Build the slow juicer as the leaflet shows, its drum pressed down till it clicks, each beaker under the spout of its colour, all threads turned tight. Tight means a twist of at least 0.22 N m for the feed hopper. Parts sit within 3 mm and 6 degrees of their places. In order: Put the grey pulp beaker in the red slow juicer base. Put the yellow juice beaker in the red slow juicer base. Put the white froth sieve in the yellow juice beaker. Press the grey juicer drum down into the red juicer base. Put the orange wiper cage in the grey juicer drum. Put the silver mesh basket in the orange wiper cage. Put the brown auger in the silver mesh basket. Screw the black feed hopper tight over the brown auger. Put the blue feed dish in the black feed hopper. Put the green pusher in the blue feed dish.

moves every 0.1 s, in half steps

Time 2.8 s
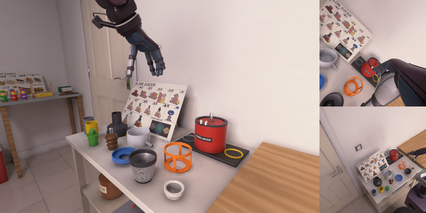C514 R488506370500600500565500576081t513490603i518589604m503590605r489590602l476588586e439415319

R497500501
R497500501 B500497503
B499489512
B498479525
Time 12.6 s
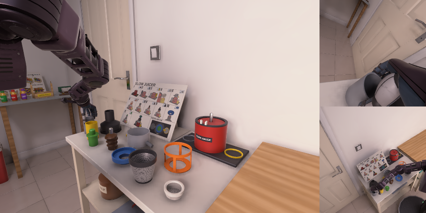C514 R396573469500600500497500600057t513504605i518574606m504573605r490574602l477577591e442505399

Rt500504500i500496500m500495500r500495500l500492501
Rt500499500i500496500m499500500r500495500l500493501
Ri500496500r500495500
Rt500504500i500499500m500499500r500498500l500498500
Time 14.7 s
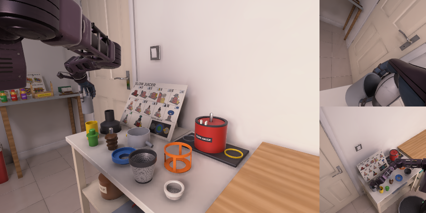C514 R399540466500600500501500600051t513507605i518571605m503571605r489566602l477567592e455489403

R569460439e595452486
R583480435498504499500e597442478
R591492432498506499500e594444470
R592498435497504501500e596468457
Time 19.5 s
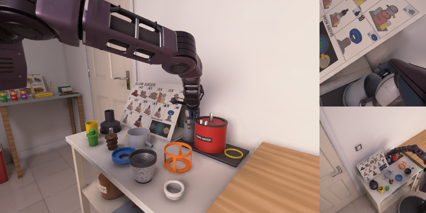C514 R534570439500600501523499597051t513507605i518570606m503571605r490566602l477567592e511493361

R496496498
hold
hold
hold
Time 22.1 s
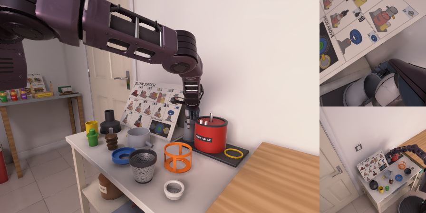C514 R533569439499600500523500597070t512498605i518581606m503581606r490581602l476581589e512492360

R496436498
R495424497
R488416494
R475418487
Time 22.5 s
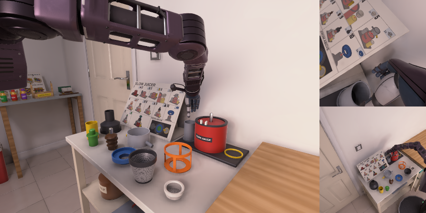C514 R533553439500600501523499597076t512495605i518584606m503583606r490584602l477583589e516484355

R447434477
R421460466
R403484462e511484465
R396504462
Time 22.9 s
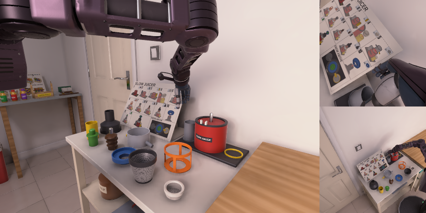C514 R518543433500600501523499597076t512495605i518584606m503583606r490584602l477583589e519478346

R395514469
R392516474
R392516478
R390518482
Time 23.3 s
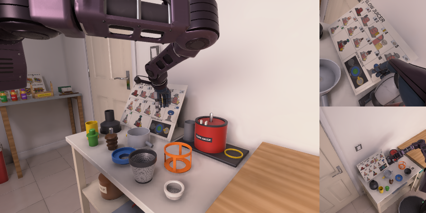C514 R496546427500600501523499597076t512495605i518584606m503583606r490584602l477583589e519480346

R391516489e485514546
R390516495
R389516502
R391518507
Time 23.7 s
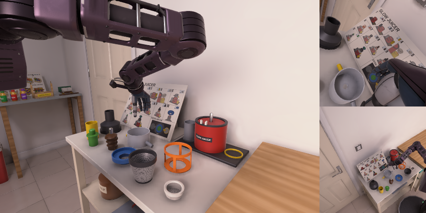C514 R472550425500600501523499597076t512495605i518584606m503583606r490584602l477583589e514485358

R393518512
R392516519e447526581
R393514524e437518584
R393516529e426504588
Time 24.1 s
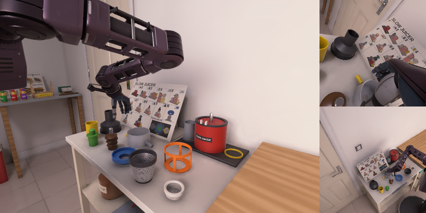C514 R449554429500600500523500597076t512495605i518584606m503583606r490584602l477583589e502491376

R397516535e416486590
R399514540500498500500e403472588
R401514544e397468578
R404512547e399486561
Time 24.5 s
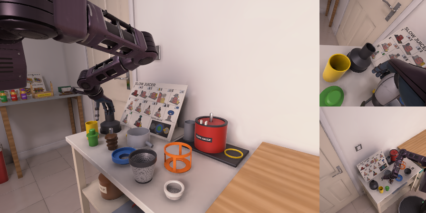C514 R430557436500600500522500597076t512495605i518584606m503583606r490584602l477583589e482486395

R413512548e409510541
R421510545e420516529
R440508534
R459504524
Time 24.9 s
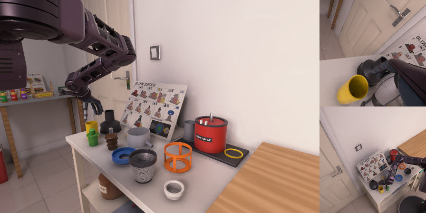C514 R412560447500600500522500597076t512495605i518584606m503583606r490584602l477583589e464488402

R480502512
hold
hold
hold
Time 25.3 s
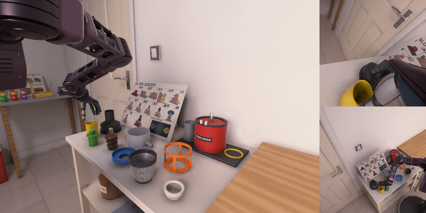C514 R409560449500600500522500597076t512495605i518584606m503583606r490584602l477583589e462489402

hold
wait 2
R500500500
hold
hold
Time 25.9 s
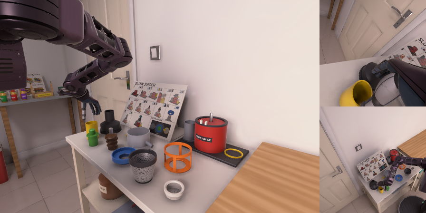C514 R409560449499600500522500597076t512495605i518584606m503583606r490584602l477583589e462489402

hold
R499516497t500502500r500497500l500499501
R499534497t500509502i500496501m500498500
R497540496t500502500i500499500m500500499
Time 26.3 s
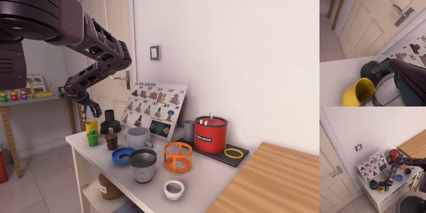C514 R409565449500600500522500597071t512499606i518583606m503583606r490581602l477582589e461492402

R497538496t500510501i499495501m500497500
R499534497t501517501i499492501m500496500
R500530500501500498500t500498499i500501499m500499500
R498518499t500503500i500498500m500497500e491506500
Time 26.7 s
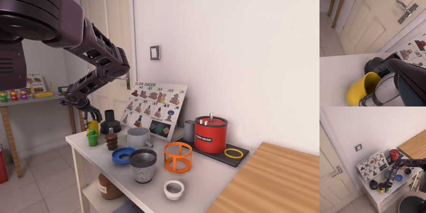C514 R409572449500600500522500598060t513507606i517578606m503580605r490581602l477582589e459497401

Rt500509499i500495500m500495500r500496500l500496502
Rt501517499i500490501m500494500r500500501l501500500
R499500497t500494498i500501499r500495500l500499501
Rt500492499i500504499m500499500r500495500l500496501
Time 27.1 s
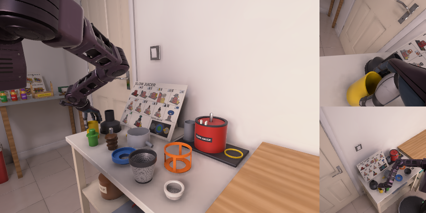C514 R409573449500600500522500598053t513511606i517576607m503577605r490579602l477580590e459497401

Rt500502500i500499500m500497500
Rt501518498i500490500m500493499r500495500l500494502
R498498499t501522497i500488500m500492499
Ri500490500m501491499r500497500l500497501
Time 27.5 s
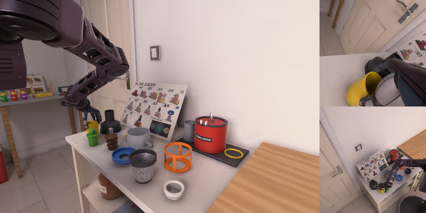C514 R409573449500600500522500598051t514511605i518574606m503575605r490572602l477574592e459497401

Rt500519497i500489499m501488499r500496500l500495500
Rt500519497i500488499m501487499r500495500l500495500
Rt500520496i499488499
Rr500498500
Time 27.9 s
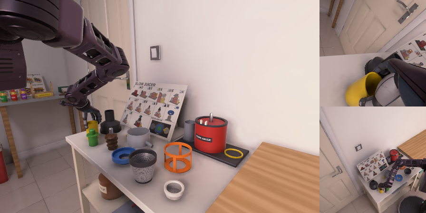C514 R409573449500600500522500598051t514509605i518572606m503573605r490569602l477568592e459497401

hold
R498496499
R498480499
R499458497
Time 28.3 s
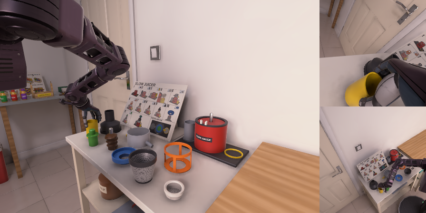C514 R409571449500600500522500598051t514509605i517572606m503573606r490569602l477568592e459496401

R499440497500502500500
R501428498500504500500e514452507
R509416496498506499500e522444505
R524408492499506502500e529426504
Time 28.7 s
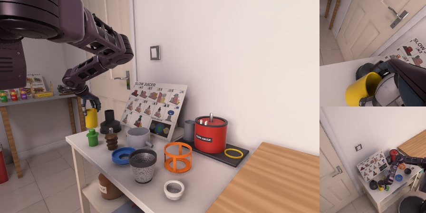C514 R411553449500600500525500597051t514509605i517572606m503573606r490569602l477568592e463487402

R554422483500506500500e554416492
R581440474498508499500
R599460470498508499500
R604478468500508500500e576448460
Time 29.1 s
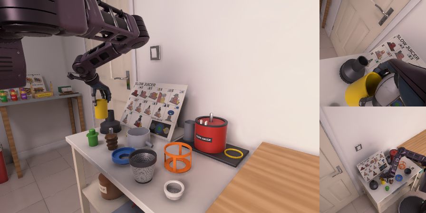C514 R429542443500600500530500595051t514509605i517572606m503573606r490569602l477568592e478474398

R606484469500508500500t499522496r500498500e576450453
R604484468498508499500e581470443
R606484469498508499500e578484436
R606482469498508499500e578494427
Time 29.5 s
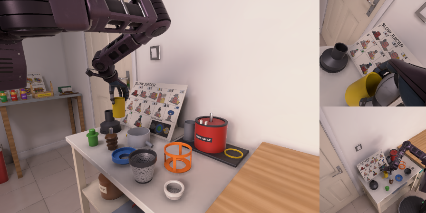C514 R452539437500600500536500593051t513509605i517572606m503573606r490569602l477568592e495466386

R604484468498508499500
R601484469500508500500
R603484470500508500500
R604484468501508498500e548492415
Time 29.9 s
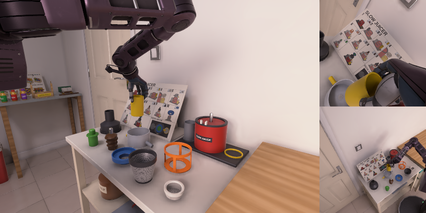C514 R472536431499600500541500591051t513509605i517572606m503573606r490569602l477568592e510466368

R601484469501508498500e542502414
R603482470498508499500e541516406
R606484469498508499500
R606484469501508498500
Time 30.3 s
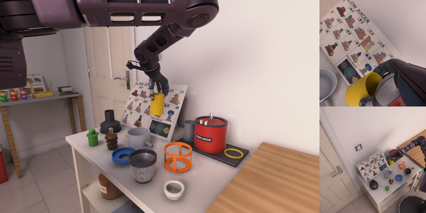C514 R495533425499600500546500589051t513509605i517572606m503573606r490569602l477568592e518468349

R603484470501508498500
R600482471500508500500
R603484470500508500500
R603484470499508497500
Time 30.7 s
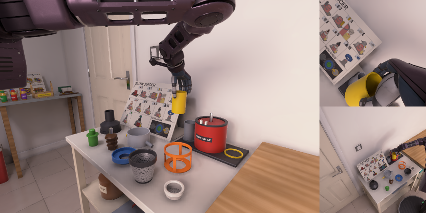C514 R521529417499600500552500586051t513509605i517572606m503573606r490569602l477568592e521470333

R603482470499508497500
R602482471500508500500
R603484470500508500500
R603484470501508498500
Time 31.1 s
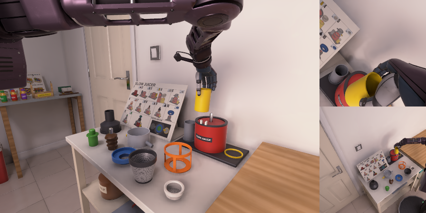C514 R544526411499600500556501583051t513509605i517572606m503573606r490569602l477568592e521472326

R605484471501508498500
R603488470499508497500
R598502471498508499500
R584524476500506500500
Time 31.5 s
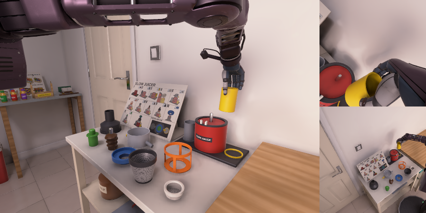C514 R566525405499600500561501579051t513509605i517572606m503573606r490569602l477568592e521472327

R558554483501506498500
R532582490499508497500
R511600497499508497500
R500606500501508498500
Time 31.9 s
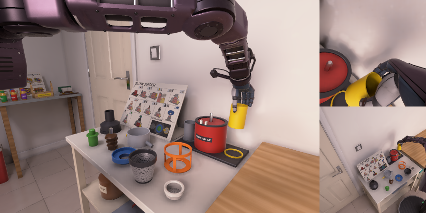C514 R573543403500600500565500576051t513509605i517572606m503573606r490569602l477568592e521476333

R496604500501508498500
R494598499500506500500
R494576499500504500500
R496550500498504499500e492526529
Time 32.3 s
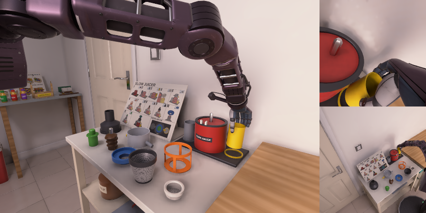C514 R573562403499600500568500573051t513509605i517572606m503573606r490569602l477568592e519484341

R496524500e496514521
Re498504508
R495498497501500498500
hold
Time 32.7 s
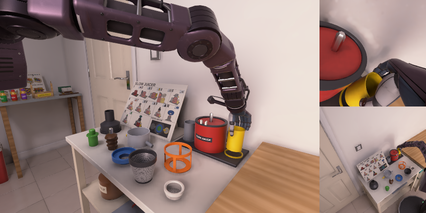C514 R573564403500600500569500573051t513509605i517572606m503573606r490569602l477568592e519485343

hold
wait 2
R496496500
R495496502
R493496501
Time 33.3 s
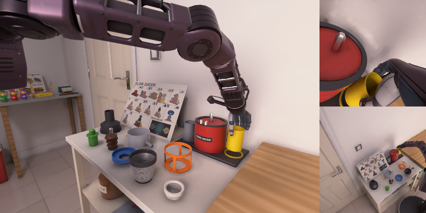C514 R572564403500600500569500573051t513509605i517572606m503573606r490569602l477568592e519485343

hold
hold
R496498498t499522497m500489498r501497499
R496500498498500499500
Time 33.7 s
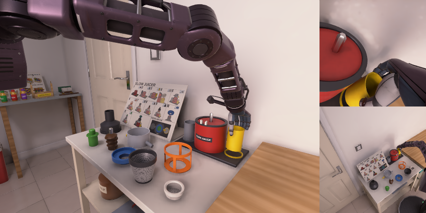C514 R572564403500600500569500573051t513509605i517572606m503573605r490569602l477568592e519484343

R493504496496500494500
R493506496496500491500
R494506499
R496508500
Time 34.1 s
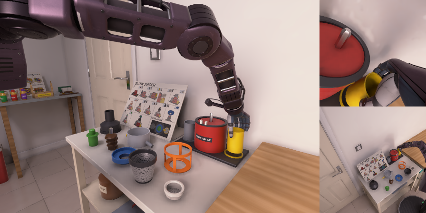C514 R572566403504600498569499573051t512509605i517572606m503573605r490569602l477568592e519484344

R496508500e498514499
R496508498e499516497
R496508498e498514499
R496506500e497512501
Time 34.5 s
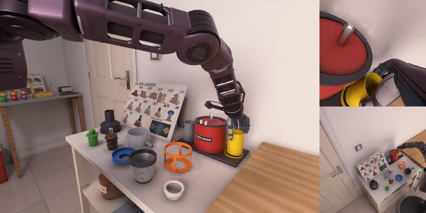C514 R572568403504600498569499573051t512509605i517572606m503573605r490569602l477568592e519487344

R496508500
R496508498t501523496i500491500
R496508498
R496508498
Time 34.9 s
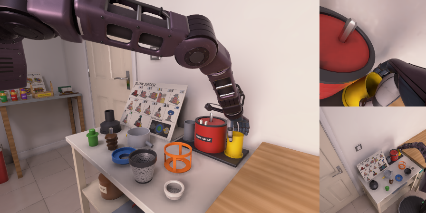C514 R572570403504600498569499573051t513509605i518572606m503573605r490569602l477568592e518489345

R496498498
hold
hold
R496498500
